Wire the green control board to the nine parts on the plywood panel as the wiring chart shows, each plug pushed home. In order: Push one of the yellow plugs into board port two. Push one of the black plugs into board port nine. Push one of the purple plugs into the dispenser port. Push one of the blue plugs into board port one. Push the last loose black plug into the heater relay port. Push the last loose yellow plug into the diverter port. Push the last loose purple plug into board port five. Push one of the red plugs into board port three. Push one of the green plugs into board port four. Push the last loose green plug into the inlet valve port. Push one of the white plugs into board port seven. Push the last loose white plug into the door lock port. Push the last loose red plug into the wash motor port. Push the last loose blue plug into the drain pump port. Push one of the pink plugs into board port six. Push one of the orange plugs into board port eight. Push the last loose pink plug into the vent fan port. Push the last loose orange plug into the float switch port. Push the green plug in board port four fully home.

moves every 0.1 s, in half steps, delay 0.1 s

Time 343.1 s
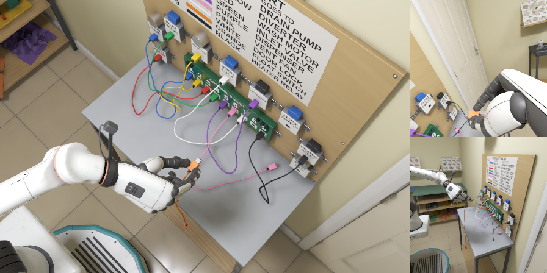C567 R486747333559562551565500424002t520551677i523584679m509564588r485561579l469560572e343692261

R504410461513510481500t503516495i501484494
R505412463513510481500t503515496i501485495
R507414469513508483500t502513496i501487496
R509412471513508483500t502511497i502489497
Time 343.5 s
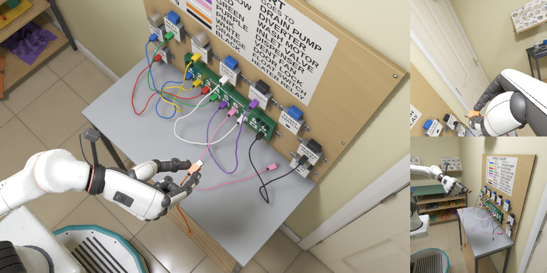C567 R487726325570549553560500420002t521551677i522584678m509564588r485561579l469560572e335695257

R506418477510508485500
R508424484509508486500t502512497i502488497
R509428488509506488500t502514496i502486496
R511428493507506488500t501511497i501489497
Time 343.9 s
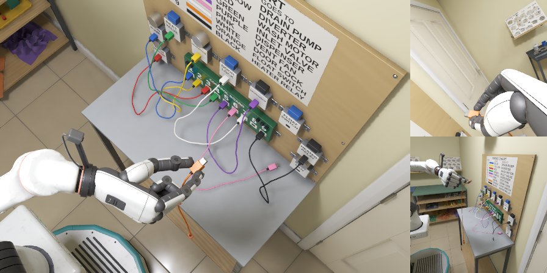C567 R489705319578535552555501417002t521550677i522584679m509564588r485561579l469560572e333696257

R518432496506506489500
R529438498506504489500
R544458503t502513496i502487496
R555478508501502496500t502515495i502485495
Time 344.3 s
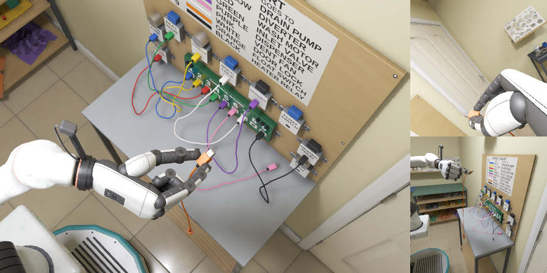C567 R493692318581528551553501415003t521550677i522585679m509564588r485561579l469560572e336695259

R564492511501502496500t502517495i503483495
R566498512t502519494i503481494
R564502511t502521493i503480493
R562502510i504479492
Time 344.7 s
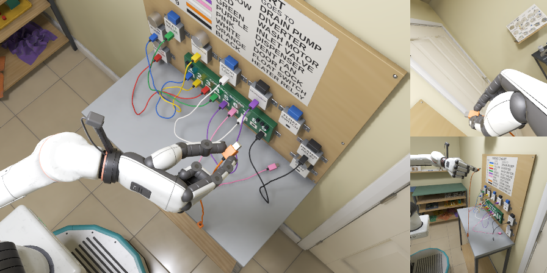C567 R506689321582526551553500415002t521551677i522584679m509564588r485561579l469560572e345691267

R564502511t503521493
R564502511
R562502510
R560500510
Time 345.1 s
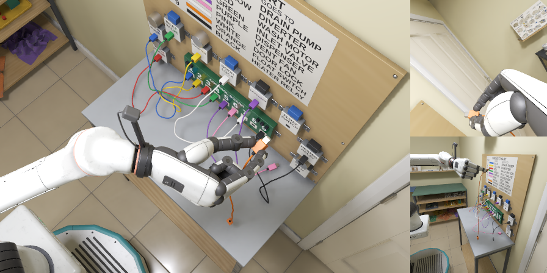C567 R521689323582526551552500415002t521551677i524584679m509564588r485561579l469560572e357689274

R562500510
R562502510
R558502511
R546500509
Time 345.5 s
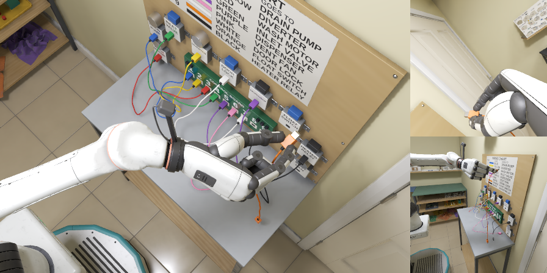C567 R535689326582526551552500415002t521551677i524584679m509564588r485561579l469560572e370689279

R525500503
R506500500
Rt503519494i501482494
Rt503513496i500488496
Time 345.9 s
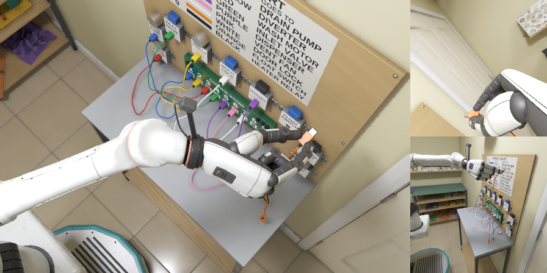C567 R542690327582526551552500415002t521551677i524584679m509564588r485561579l469560572e376689282

Rt503511497i501490497
hold
hold
Rt501512497i501489497
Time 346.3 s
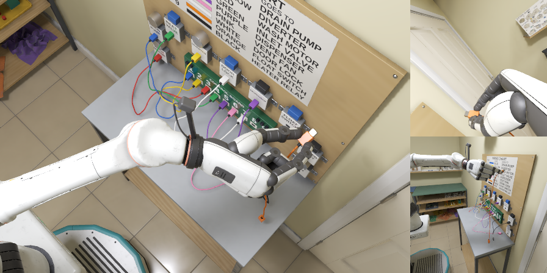C567 R541690327582526551552500415003t522550677i523584679m509564588r485561579l469560572e376689282

hold
hold
hold
hold
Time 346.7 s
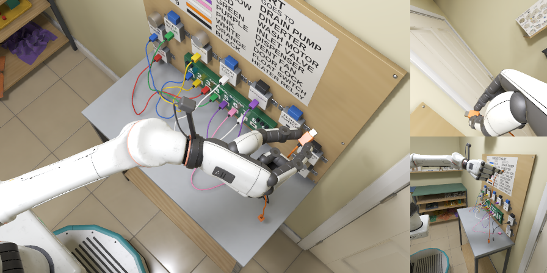C567 R541690327582526550552500415002t522551677i522585679m509564588r485561579l469560572e376689282

hold
hold
hold
hold
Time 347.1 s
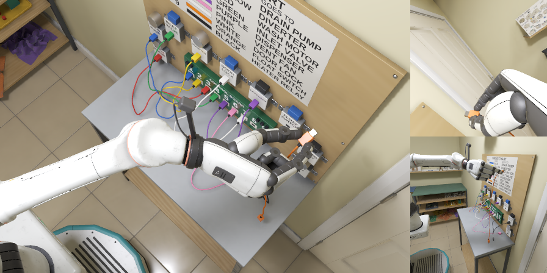C567 R541690327582526550552500415002t521551677i522585679m509564588r485561579l469560572e376689282

hold
hold
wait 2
R500512504
R501526509
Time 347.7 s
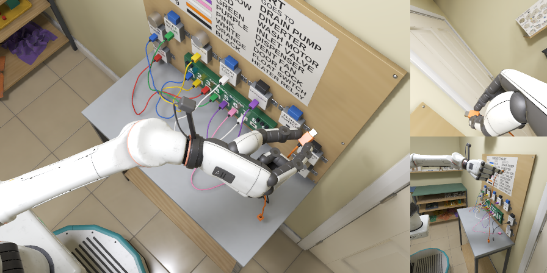C567 R542690328582526550552500415002t522551677i522585679m509564588r485561579l469560572e376689282

R498532510t500512496i502487496
R489528507t500511497i502488497
R470522501
R452518497
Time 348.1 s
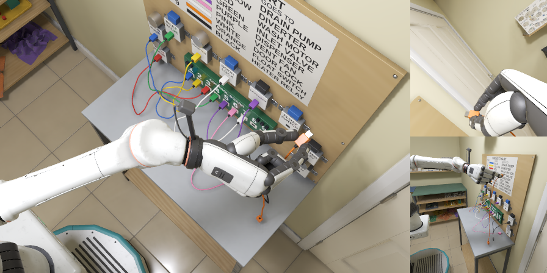C567 R540697329583526550552500415002t521551677i522585679m509564588r485561579l469560572e376689282

R445514494t502512497i502487496
R446516495t502514496i502486495
R448520498t502516495i502484495
R447522499499498504500t502519494i503483494
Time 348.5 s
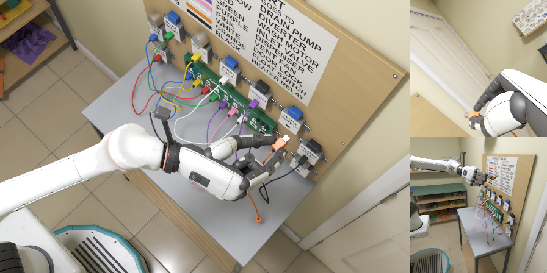C567 R527701328583525550552500415002t521550677i522584679m509564588r485561579l469560572e364688277

R448528502498498506500t502520493i503481493
R446536508497496507500t502522493i503479493
R449542511495496507500
R452542510495496507500
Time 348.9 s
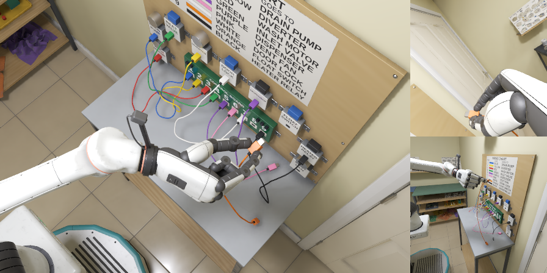C567 R517708330581528551553500415002t520551677i522584679m509564588r485561579l469560572e358689273

R455538511495496507500t503521493
R462532509495496507500
R479520505498498506500
hold
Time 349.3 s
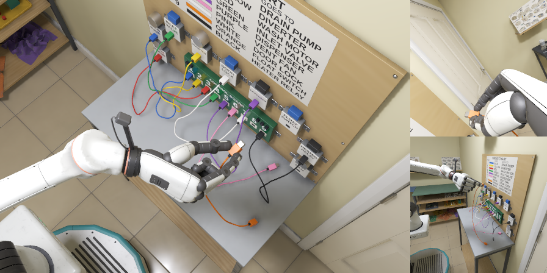C567 R508716332579533552555500416002t520551677i522584679m509564588r485561579l469560572e352689269

Rt502518494i503481493
Rt502512496i502487496
Rt502510497i502489497
Rt502511497
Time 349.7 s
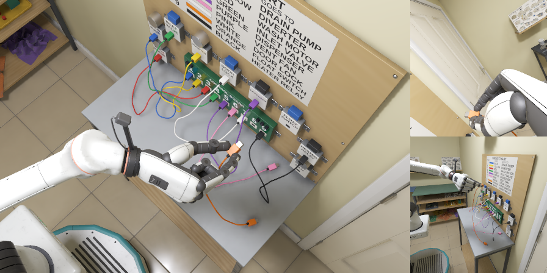C567 R508716332578534552555500417002t520550677i522584679m509564588r485561579l469560572e352689269

hold
hold
hold
hold
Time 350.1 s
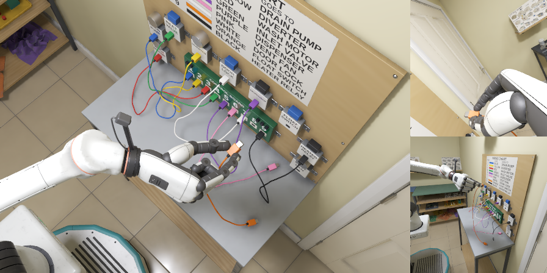C567 R508716332578534552555500417003t521550677i523584679m509564588r485561579l469560572e352689269

hold
R480516508496498505500
R458538514494494511500
R441554521493494514500
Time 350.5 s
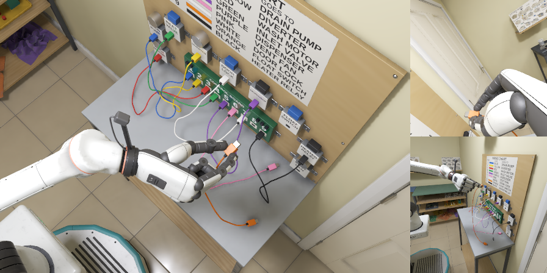C567 R505719333577537552556500417003t521550677i523584679m509564588r485561579l469560572e351689269

R433566524489492517500t502513496i502487496
R436576534489492519500t502515495i502485495
R446580537489492517500t502517495i502483494
R452588544489490517500t502519494i503481493
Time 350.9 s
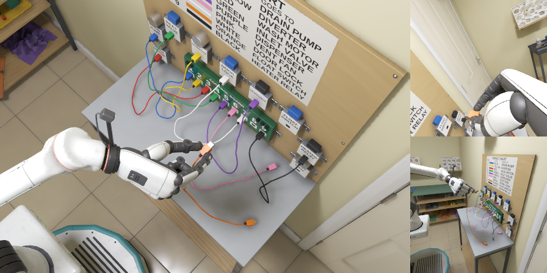C567 R490737340568551553561502420002t521550677i522584679m509564588r485561579l469560572e349691263

R457588546490492515500t502521493i503480493
R463590548490492515500t503522493i504479493
R465592547490492515500
R473594543493494514500
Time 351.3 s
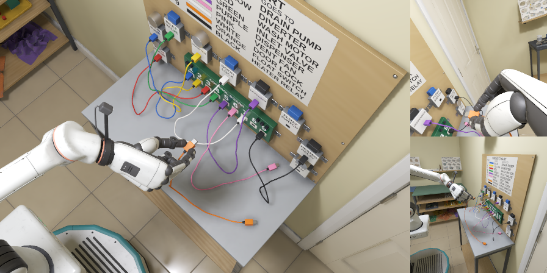C567 R482754349561560552564502423002t521551677i523584679m509564588r485561579l469560572e353690265

R485596539493494512500t502520494i502481493
R503600531494494511500t502518495i501483494
R519600524495494507500t503520494i502481493
R534598519496496505500t503522493i503479493
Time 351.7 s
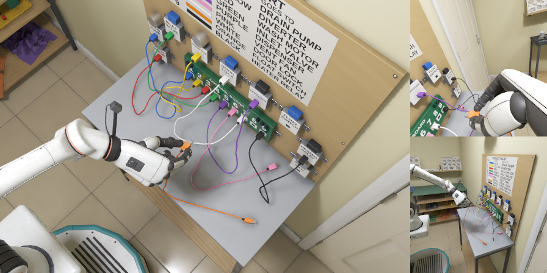C567 R480776358554567551566503425002t520550677i522584679m509564588r485561579l469560572e362688275

R545594517498498506500
R556584527499498504500
R566570541
R573556551
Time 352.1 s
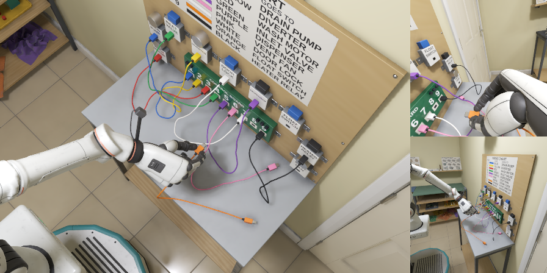C567 R491796364550570550568504427002t520551677i522584679m509564588r485561579l469560572e376690291

R577544556
R586538551
R589534542
R592526534
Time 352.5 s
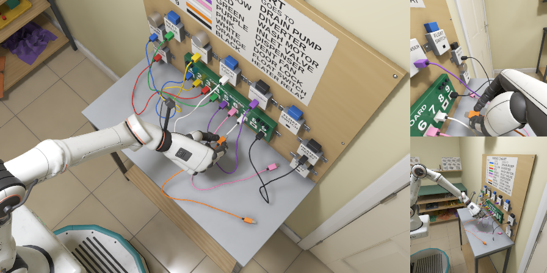C567 R511808377550571550568504427002t520551677i522584679m509564588r485561579l469560572e396701309

R586518528
R564508524
R538498523
R519494513
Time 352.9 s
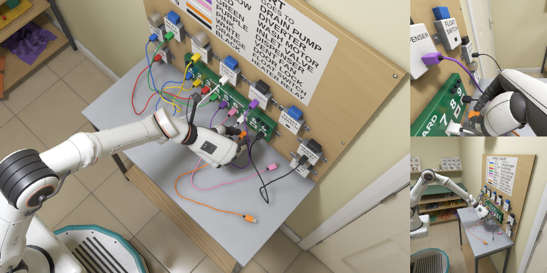C567 R524812383550571550568504427002t520551677i522584679m509564588r485561579l469560572e404708315

R506494502
Rt502519494i503481494
Rt502514496i502487496
Rt502512497i502489497
hold
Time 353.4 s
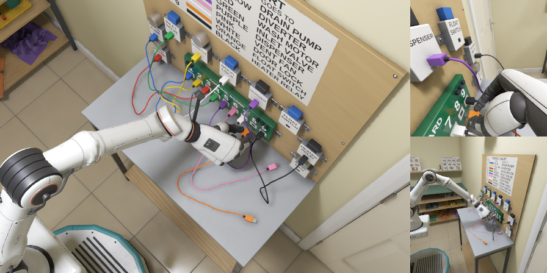C567 R526811384551570550568504427002t520551677i522584679m509564588r485561579l469560572e406709316

R500496500
hold
R501496498
hold
